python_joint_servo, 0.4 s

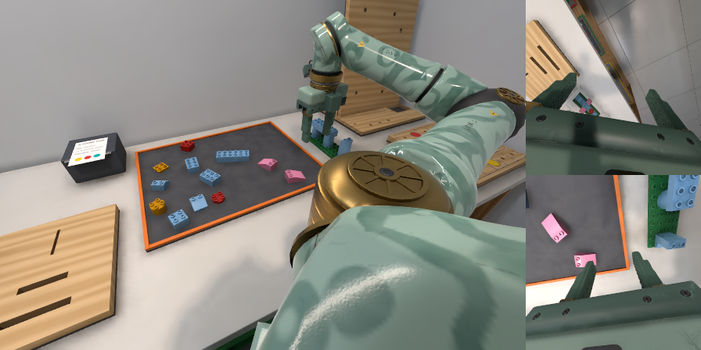R joints 111 131 -72 113 -134 135 -24, 223 -607 111, -1 -2 -100, -69 -73 2, 58. L joints 151 29 -100 98 163 -116 106, 510 110 236, 1 0 -100, 0 100 0, 110. Torso joints 112. Base. Head -73 39. Camera 207 -82 389, 23 -74 -64, -96 -29 0
right.servo_j([1.946, 2.283, -1.261, 1.971, -2.343, 2.356, -0.421])
right.gripper.move(0.058)
left.servo_j([2.633, 0.499, -1.749, 1.708, 2.851, -2.023, 1.856])
left.gripper.move(0.110)
torso.move(0.112)
base.move(0.000, 0.000, 0.000)
head.move(-1.273, 0.688)

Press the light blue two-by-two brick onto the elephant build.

right.servo_j([1.998, 2.089, -1.293, 2.128, -2.307, 2.355, -0.116])
right.gripper.move(0.045)
